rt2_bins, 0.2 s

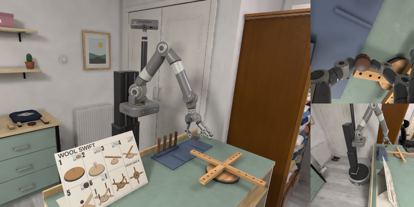R 543 137 138, 23 7 -97, 90 36 24, 29, tips 0 -27 175, 30 104 173, 0 26 178, -30 101 174. Base. Camera 1265 -997 710, -69 68 -25, 70 72 4

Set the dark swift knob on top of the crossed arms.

0 158 121 125 120 124 156 231 128 128 128 128 131 127 128 128 128 128 128 128 128 128 128
